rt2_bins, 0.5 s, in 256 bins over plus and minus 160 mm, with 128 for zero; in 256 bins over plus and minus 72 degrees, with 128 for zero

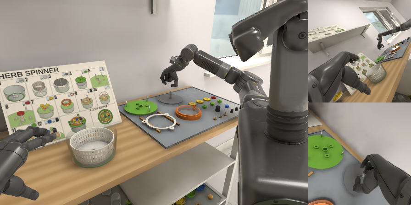R 451 -625 107, 0 1 -100, 91 -42 -1, 20, tips 17 22 107, 17 71 108, 6 44 74, -10 40 66, -21 39 60. L 503 156 181, 15 -75 -64, -12 63 -76, 96, tips 15 12 123, 21 -106 124, 4 -106 125, -13 -107 122, -28 -104 102. Base. Camera 182 385 467, 30 -86 -40, -94 -34 2

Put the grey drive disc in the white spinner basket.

0 128 93 111 128 128 122 201 128 128 128 128 128 128 128 128 128 128 128 128 128 128 128 128 128 128 128 128 128 0 128 128 128 128 128 128 128 128 128 128 128 128 128 128 128 128 128 128
